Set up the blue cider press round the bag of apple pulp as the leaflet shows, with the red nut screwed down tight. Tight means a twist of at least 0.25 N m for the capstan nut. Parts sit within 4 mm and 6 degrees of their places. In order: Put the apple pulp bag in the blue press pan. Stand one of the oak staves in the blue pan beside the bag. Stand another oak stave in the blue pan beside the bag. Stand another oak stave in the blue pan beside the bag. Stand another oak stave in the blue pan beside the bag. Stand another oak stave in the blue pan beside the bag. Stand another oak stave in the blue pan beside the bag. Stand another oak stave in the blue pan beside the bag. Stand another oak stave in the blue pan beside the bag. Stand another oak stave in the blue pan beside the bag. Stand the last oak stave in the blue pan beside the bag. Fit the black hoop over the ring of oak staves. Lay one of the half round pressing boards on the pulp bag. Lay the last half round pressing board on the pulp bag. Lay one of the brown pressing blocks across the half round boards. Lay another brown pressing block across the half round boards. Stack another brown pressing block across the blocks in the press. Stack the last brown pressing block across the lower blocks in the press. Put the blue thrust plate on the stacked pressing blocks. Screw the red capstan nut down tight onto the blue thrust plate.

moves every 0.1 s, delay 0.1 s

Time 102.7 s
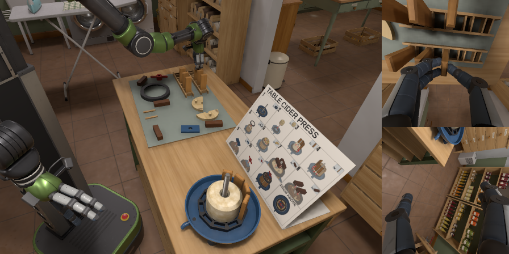C542 R441637326571564471559423476126t500425646i512574647m488574647e337617368 L517662559500600500469500595005t500509644i512487646m488487646e453601491

L502451498500499499500t500471482
L507439493499497496500
L516432486497495492500
L526432477495492488500
L537437469493489483500
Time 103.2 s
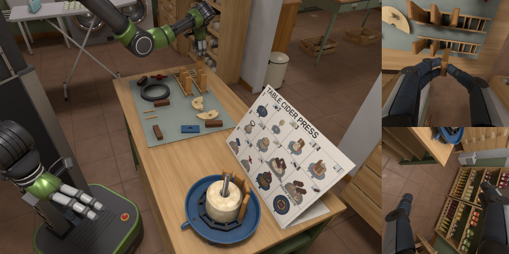C542 R441637326571564471559423476126t500425646i512574647m488574647e336617368 L521639555507600498464505593005t500509644i512486646m488487646e454600491

L545447461491486478500
L551457454490483475500
L554466449490481473500
L556472445490480473500
L555477442490479472500
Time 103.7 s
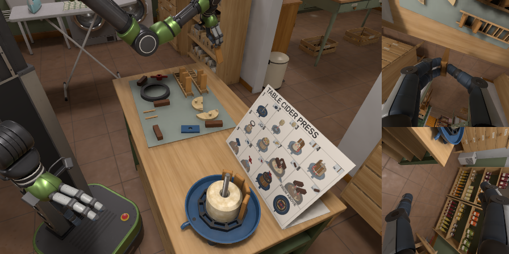C542 R441637326571564471559423476126t500425646i512574647m488574647e337617368 L543622537541591491450530581005t500509644i512486646m488487646e459598487

L553479440489478472500
L550480437488478472500
L547480435487477473500
L543480432485477474500t500472483i500527486m500526486
L539480429484476475500
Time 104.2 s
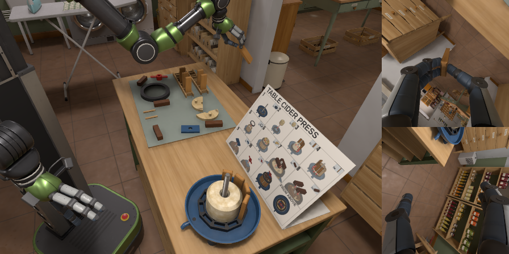C542 R441637326571564471559423476126t500425646i512574647m488574647e336617368 L562614514571570496445559559005t500509644i512486646m488487646e459601478

L535479425483475476500
L529480422481474478500
L524481420480474480500
L519483420478474483500
L514486420477474486500
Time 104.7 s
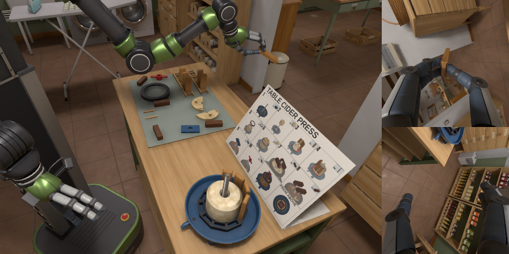C542 R441638325571564471559423476126t500425646i512574647m488574647e336617368 L577606479589544512454587517005t500509644i512486646m488487646e458604462

L509488421476474489500
L505491421475474491500
L501493420475475492500
L497495419475474494500
L494495418475474496500
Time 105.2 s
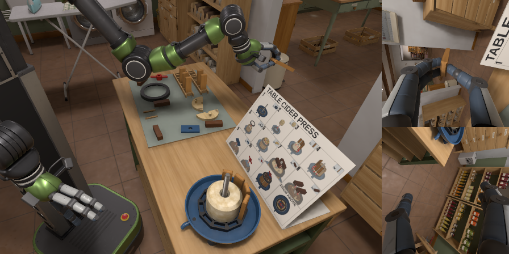C542 R441638325571564471559423476126t500425646i512574647m488574647e336617368 L579602451587540529466591476005t500509644i512486646m488487646e460603451

L490497417474474498500
L487498416474474501500
L483499416473474504500
L481497417474474507500
L477497418474474509500
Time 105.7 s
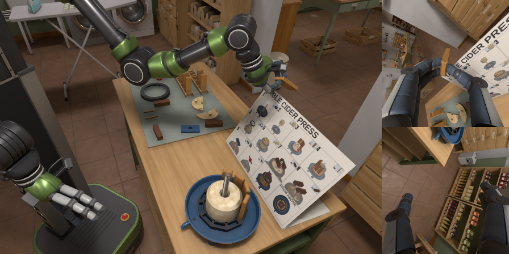C542 R441638325571564471559423476126t500425646i512574647m488574647e336617368 L573602414571556543484572432005t500509644i512486646m488487646e465596432

L474495419475475511500
L471494420475475513500
L469492422476475514500t500473484m500527485
L466491423476475515500
L465491425477476516500
